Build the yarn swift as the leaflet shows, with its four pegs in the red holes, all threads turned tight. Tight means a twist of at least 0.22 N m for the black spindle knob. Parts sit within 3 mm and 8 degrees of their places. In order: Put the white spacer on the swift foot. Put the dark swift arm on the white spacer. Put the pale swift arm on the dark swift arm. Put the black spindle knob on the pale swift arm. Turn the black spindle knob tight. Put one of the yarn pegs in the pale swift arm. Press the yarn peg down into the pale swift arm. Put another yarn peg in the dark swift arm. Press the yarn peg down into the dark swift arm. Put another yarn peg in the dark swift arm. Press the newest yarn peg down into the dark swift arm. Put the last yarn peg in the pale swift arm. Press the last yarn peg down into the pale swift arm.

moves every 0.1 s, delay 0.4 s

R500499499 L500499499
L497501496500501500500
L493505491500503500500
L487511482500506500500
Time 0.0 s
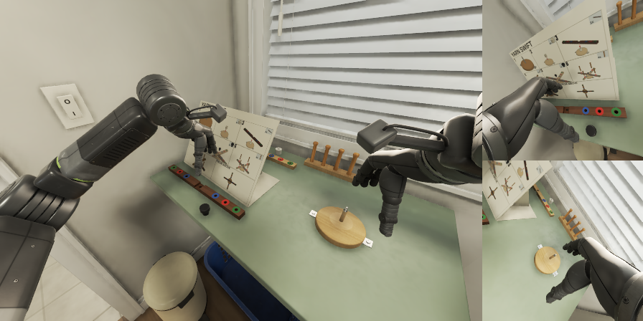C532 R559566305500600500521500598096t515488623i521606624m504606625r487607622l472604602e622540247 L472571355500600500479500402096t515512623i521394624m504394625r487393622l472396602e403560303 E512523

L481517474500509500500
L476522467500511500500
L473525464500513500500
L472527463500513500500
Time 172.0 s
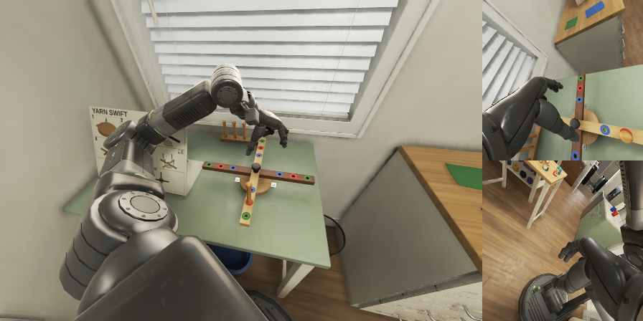C544 R590588210500600500480500402044t515517625i524576626m506576625r490540566l479539560e612526165 L517588348500600499406500467096t515512623i523394624m506394625r490461571l478461565e424574340 E545543

L497498530500483501500t500487500i500511500m500512500
L497498533500481501500t500488500i500511500m500512500
L496497535500480500500t500488500i500510500m500512500
L497498534500479500500t500494500i500502500m500503500r500500499
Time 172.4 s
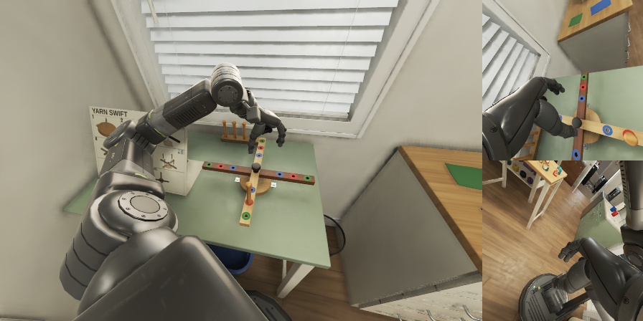C544 R590588210500600500480500402044t515517625i524576626m506576625r490540566l479539560e612526165 L516588351500600499408500461081t515502624i524408626m506404625r490460566l479461559e424573340 E545543

L497498534500479500500t501481497i499508499m500508498r500500497l500500498
L496498534500480501500t500499500i500501500m500503500r501500500l500500501
L496497534500480501500t500494499i500506499m500506499r501500500l500500501
L496497534500480500500t499506501i501498500m500499501r500500502
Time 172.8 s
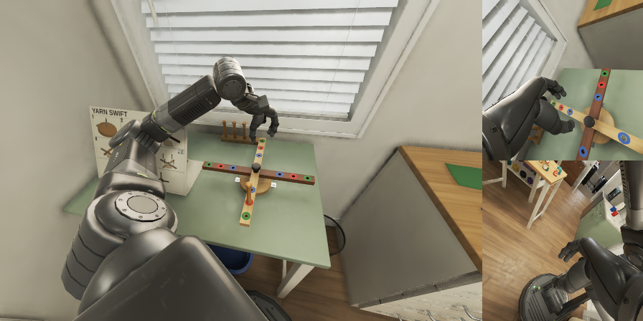C544 R590588210500600500480500402044t515517625i524576626m506576625r490540566l479539560e612526165 L515587364500600499420499440053t515488624i524421626m506419625r490460566l479461559e427574341 E545543

L497498534500480500500i500498500r499500501
L497498534500480500500
L496497534500479500500
L496497533500480500500
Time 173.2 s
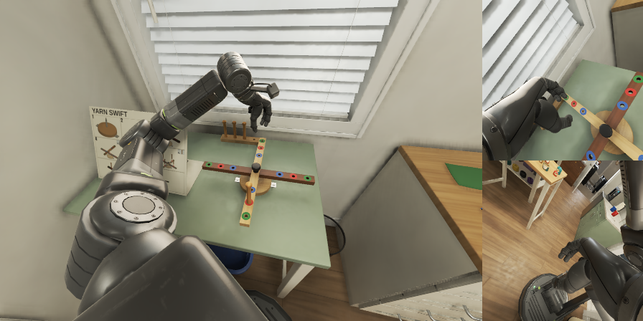C544 R590588210500600500480500402044t515517625i524576626m506576625r490540566l479539560e612526165 L514587378499600498440498420039t515479624i523425625m506425625r491460565l479461560e432575343 E545543

L496498532500480501500
L496499531500480501500
L496500529500479500500
L495501525501480499500
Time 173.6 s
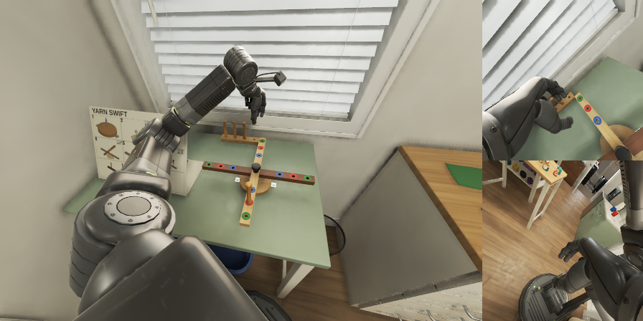C544 R590588210500600500480500402044t515517625i524576626m506576625r490540566l479539560e612526165 L512586391501600497465497407043t515482624i524424625m506424625r490460566l479461560e439576345 E545543

L494504521501480499500
L493506517501480499500
L493508514501479499500
L493508512502480499500
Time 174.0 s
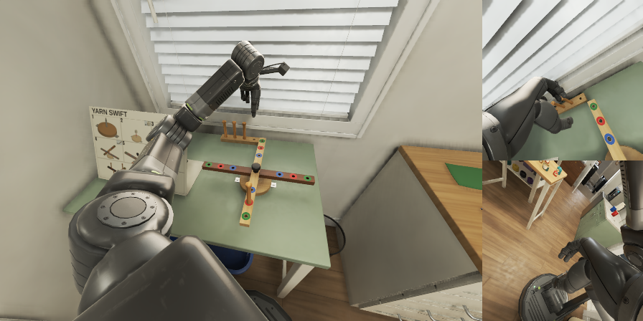C544 R590588210500600500480500402044t515517625i524576626m506576625r490540566l479539560e612526165 L511586402501600496488496401043t515482624i523424625m506424625r490460566l479461560e448575348 E545543

L493509511502480499500
L493509511502480499500
L493509511502480499500
L493508512502480499500
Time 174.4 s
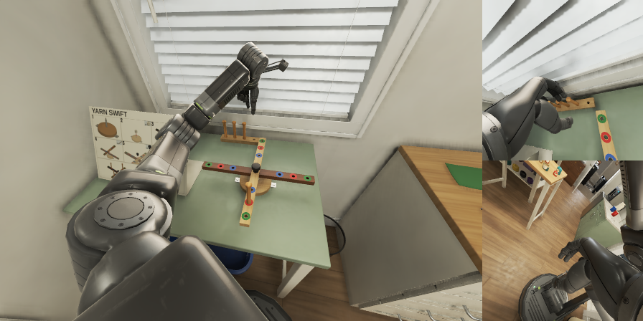C544 R590588210500600500480500402044t515517625i524576626m506576625r490540566l479539560e612526164 L508588412504600497519497402043t515482624i523424625m506424625r490460566l479461560e453575348 E545543

L493508512501480499500
L493508511501480499500
L493509511502480500500
L493509511502480500500
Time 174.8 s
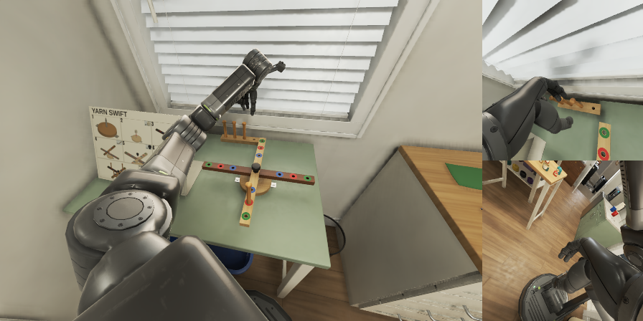C544 R590588210500600500480500402044t515517625i524576626m506576625r490540566l479539560e612526164 L506593417505600501545498411043t515482624i523424625m506424625r490460566l479461560e458576349 E545543

L494513510502481500500
L494518509502483500500
L495520507501487500500e511500498
L498519503e504502499
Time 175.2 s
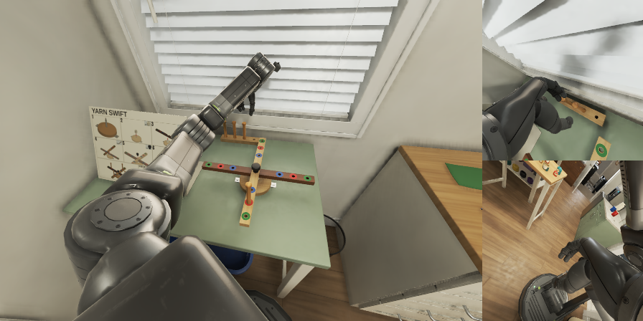C544 R590588210500600500480500402044t515517625i524576626m506576625r490540566l479539560e612526164 L503596421506600503565499424043t515482624i523424625m506424625r490460566l479461560e464576349 E545543

L499513501
L499508499
L499502499
hold
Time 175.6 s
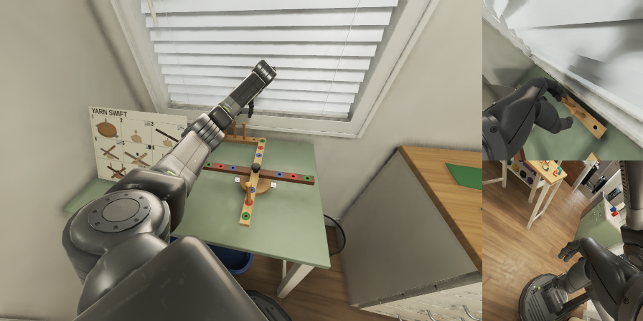C544 R590588210500600500480500402044t515517625i524576626m506576625r490540566l479539560e612526164 L501603426505600507583500444043t515482624i523424625m506424625r490460566l479461560e471575348 E545543

hold
L501509498501499499500t500497500i500503500m500503500
L502519497t500495500i500505500m500505500
L501520497
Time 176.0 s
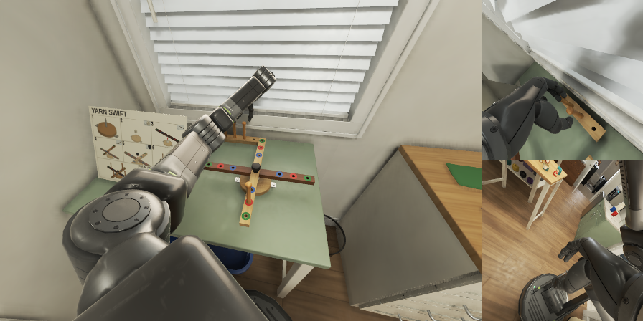C544 R590588210500600499480500402044t515517625i524576626m506576625r490540566l479539560e612525164 L500607426505600507584500445043t515482624i523424625m506424625r490460566l479461560e471576348 E545543

L500512499t500496500i500504500m500505500
Lt500496500i500504500m500505500
L500501499i500504500m500505500
Lt500496500i500504500m500505500
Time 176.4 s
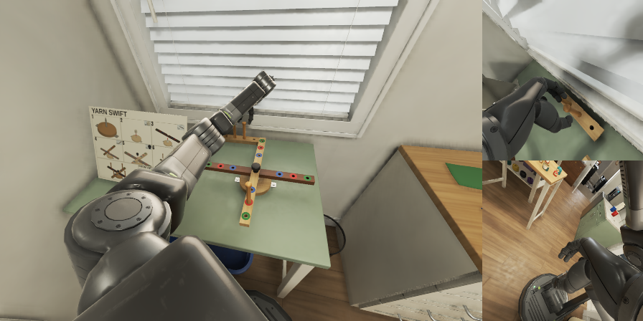C544 R590588210500600500480500402044t515517625i524576626m506576625r490540566l479539560e612525164 L501612426505600508584500446036t515479624i523427625m506427625r490460566l479461560e470578348 E545543

Lt500496500i500504500m500505500
Lt500496500i500504500m501505500
Lt500496500i500504500m501505500
Lt500496500i500505500m500505500
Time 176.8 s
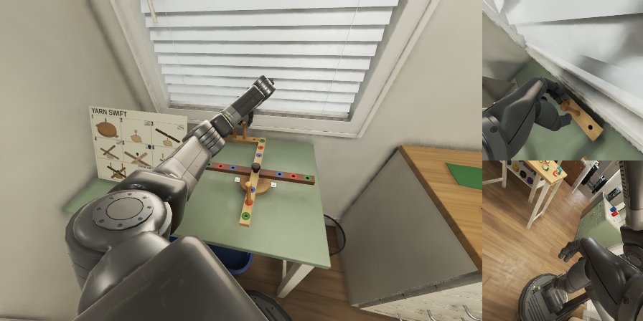C544 R590588210500600500480500402044t515517625i524576626m506576625r490540566l479539560e612526164 L501615426505600508584500446027t515475624i523432625m506433625r490460566l479461560e470580347 E545543

Lt500496500i500505500m500505500
L500497499t500501500i500505500m500501500
L500495499t500498499i500501500m500502499
L500491499t501491498i500502499m499504498r500500499l500500499
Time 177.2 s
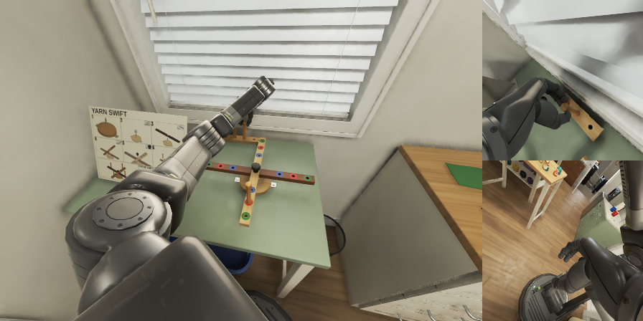C544 R590588210500600500480500402044t515517625i524576626m506576625r490540566l479539560e612526164 L501615426505600508584500446017t515470624i523437625m507439626r490460566l479461560e470580347 E545543

L499487499t501485496i499504498m499506497r500500497l501500497
L499484499t501487497
L499480499i499505498r500500497
L501474498m500506498r500500497l501500497
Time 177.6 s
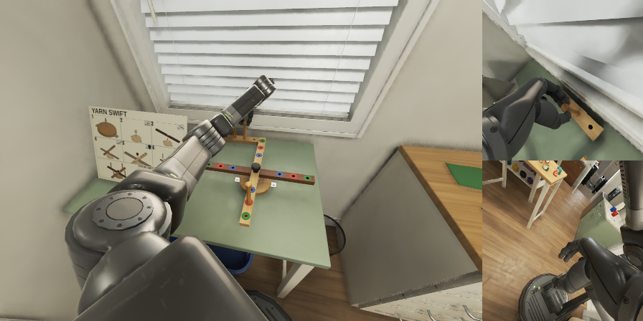C544 R590588210500600500480500402044t515517625i524576626m506576625r490540566l479539560e612525164 L501614426505600508584500446015t515471624i524440626m507441626r490460566l479461560e471580347 E545543

L504468494
L513467482500501499500r500500497
L522471471500502498500r500499497l500500498e499496501
L526480468500502497500i499506498m500507497l500500498e493492502
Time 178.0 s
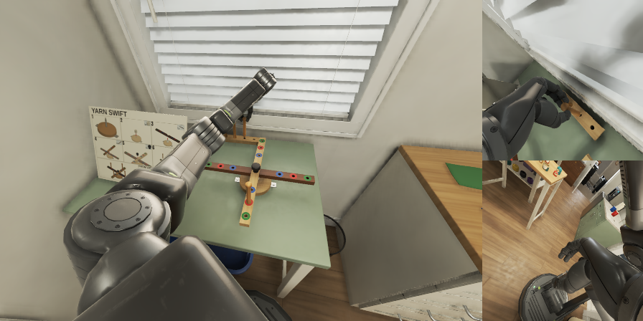C544 R590588210500600499480500402044t515517625i524576626m506576625r490540566l479539560e612525164 L501607426505600508584500446012t515468624i524440625m506441625r490460563l479461557e471577348 E545543

L524488470500502498500t500487496i499507498r500499497l500500498e487479505
L521493472500502498500t501485495m500508496l500499498e484473506
L523494467500501498500i498507498r500499498e486467505
L527494459499501497500l500499499e492464504
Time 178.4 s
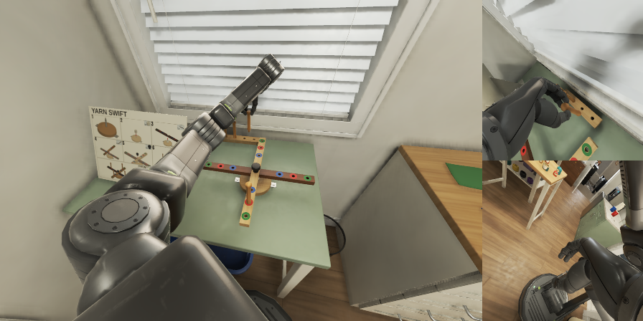C544 R590588210500600499480500402044t515517625i524576626m506576625r490540566l479539560e612526164 L507596418507599508583499445012t515468624i524440625m506441626r490460559l479461554e471575348 E545543

L529492452r500498499l500499499e497460502
L528492448e503460500
L527493447499499501500e511462498
Re500501500 L525494446e516463496
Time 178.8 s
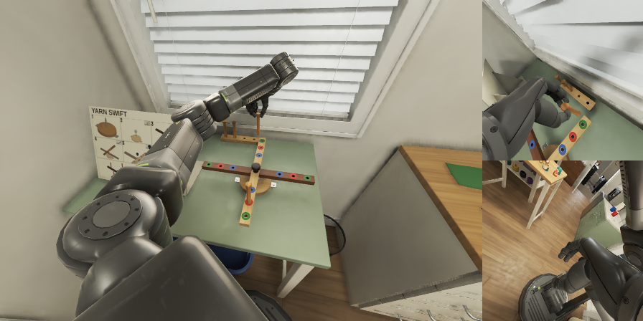C544 R590588210500600499480499402044t515517625i524576626m506576625r490540566l479539560e612526164 L517593406510599509582497443012t516468624i524440625m506441625r490459557l479460552e466566350 E545543

Re500501500 L524494446499499502500e520464494
L524493445499499502500e524465491
L524493445499498502500e530468489
L524493446499498502500e531474488
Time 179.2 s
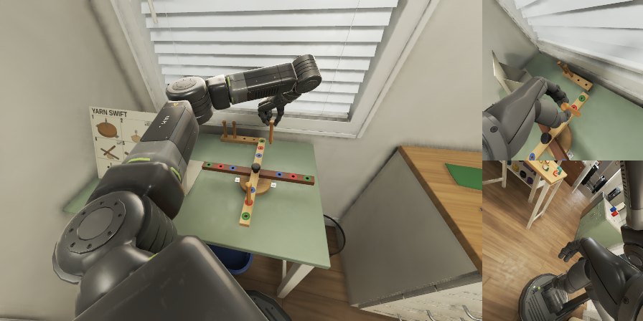C544 R590588210500600499480500402044t515517625i524576626m506576625r490540566l479539560e612526165 L528591387510599509582497443012t516468624i523440625m506442625r490457556l478459551e467551351 E545543

L523497449499498502500e533476486
L520506454e531479485
L514512467499499501500e525482486
L506514484e514488491
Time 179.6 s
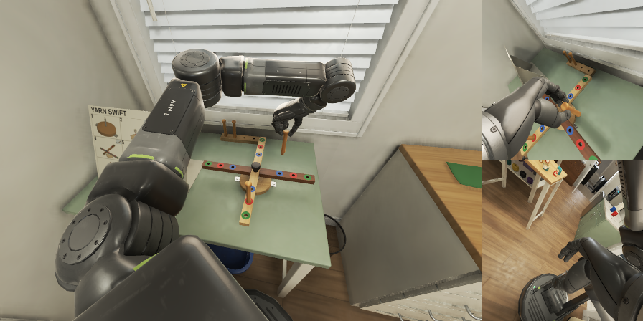C544 R590588210500600500480500402044t515517625i524576626m506576625r490540566l479539560e612526164 L537588365507599509583499444012t516468624i523440625m506442625r490457556l478459551e475537348 E545543

L501513495t499485495i499508497l500499500e506493495
L499507499e503493496
hold
L499500500
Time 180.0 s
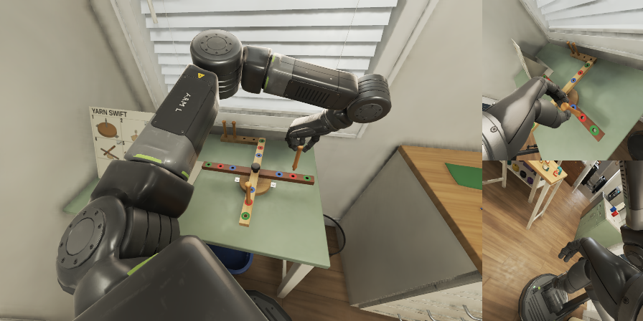C544 R590588210500600500480500402044t515517625i524576626m506576625r490540566l479539560e611526165 L544592350505600508584501446012t516468624i523440625m506442625r490457556l478459551e487529342 E545543

hold
hold
hold
hold
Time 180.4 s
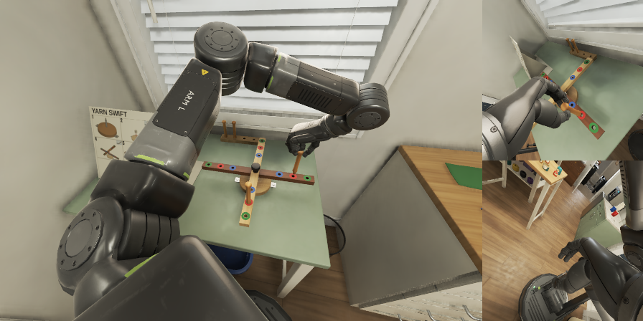C544 R590588210500600500480500402044t515517625i524576626m506576625r490540566l479539560e612526165 L544594349505600508584500446012t515468624i524440625m506441625r490457556l478458551e489526340 E545543

hold
L498499500
L497499501
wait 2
Lt501485496r499500500
hold
L499500499
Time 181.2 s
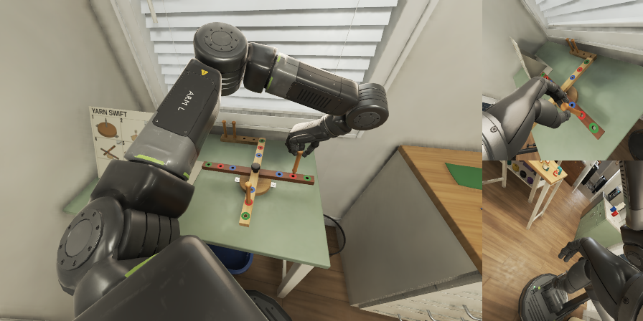C544 R590588210500600500480500402044t515517625i524576626m506576625r490540566l479539560e612526165 L544595350505600508584500446012t515468624i524440625m506441625r490457556l478458551e489527341 E545543

L500503499e502497498
L500505499e504496497
L500505499e505495496
L499503499e503496497
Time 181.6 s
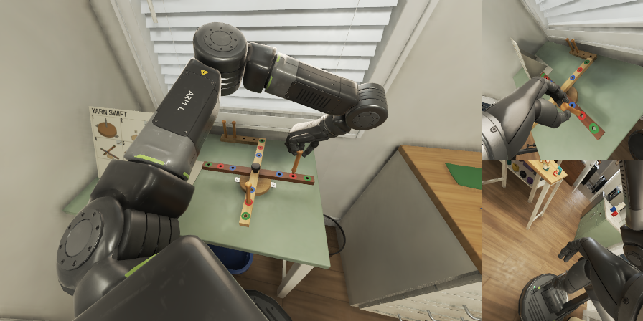C544 R590588210500600500480500402044t515517625i524576626m506576625r490540566l479539560e612526165 L544595350505600508584500446012t515468624i524441625m506442625r490457556l478458551e489527341 E545543

L499502500e501497498
L498501500
L498502500t502484495
L499503500
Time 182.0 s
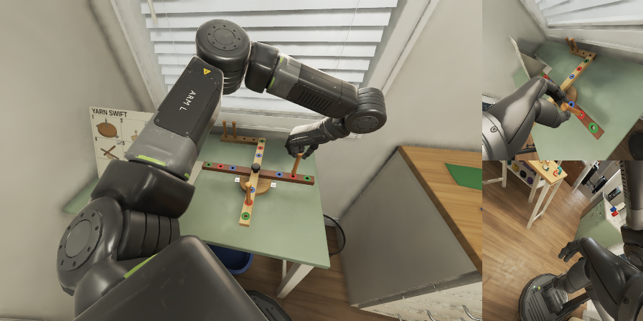C544 R590588210500600500480500402044t515517625i524576626m506576625r490540566l479539560e612526165 L544597349505600508584500446012t515468624i524441625m506442625r490457556l478458551e490525340 E545543

L499503500
L499502500
hold
hold
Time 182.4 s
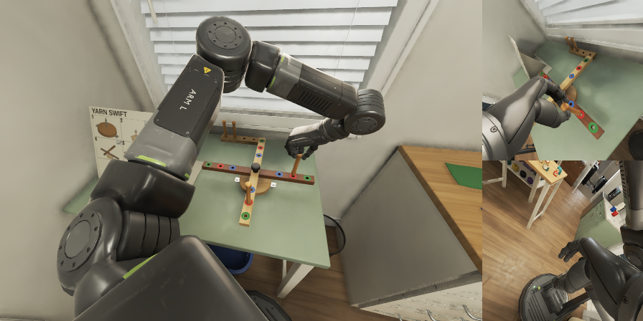C544 R590588210500600500480500402044t515517625i524576626m506576625r490540566l479539560e612526165 L544597349505600508584500446012t515468624i524441625m506442625r490457556l478458551e490525339 E545543

L499500500
L499498500
L499496500
L499495500
hold
L498497500
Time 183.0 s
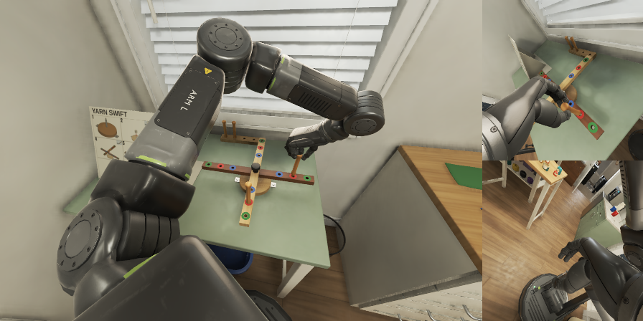C544 R590588210500600500480500402044t515517625i524576626m506576625r490540566l479539560e612526165 L544598349505600508584500446012t516468624i524441625m506442625r490457556l478458551e490525339 E545543

hold
hold
hold
L498499501499500499500
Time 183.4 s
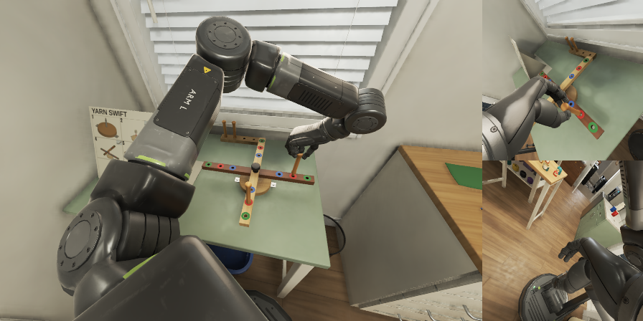C544 R590588210500600500480500402044t515517625i524576626m506576625r490540566l479539560e612526165 L544597349505600508584500446012t516468624i524440625m506442625r490457556l478458551e490525339 E545543

L498499502498500497500
hold
hold
hold
hold
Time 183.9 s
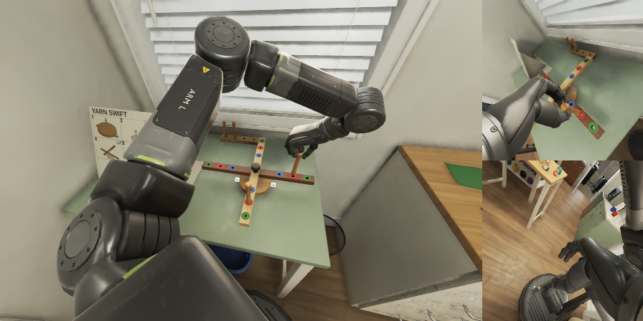C544 R590588210500600500480500402044t515517625i524576626m506576625r490540566l479539560e612526165 L544597349505600507584500446012t516468624i524440625m506442625r490457556l478458551e490525339 E545543

L499501500
L499502500
L498503500
L498502499
hold
L499500499t500484494i499507498m500507497
